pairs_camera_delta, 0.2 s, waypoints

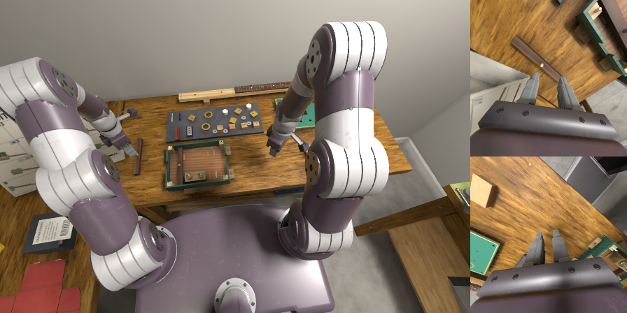R 152 -22 774, 0 48 88, -60 70 -38, 20. L -408 -28 790, 1 49 87, 65 66 -38, 38. Base. Camera 781, 0 -48 -88

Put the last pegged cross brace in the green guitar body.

R: position x=+9 y=-2 z=+2 rotation rx=+0.2 ry=+0.4 rz=-0.2 | L: position x=-7 y=-22 z=+14 rotation rx=+0.0 ry=-17.9 rz=-31.8 | base forward=-1 left=+0 turn_left=+0.0
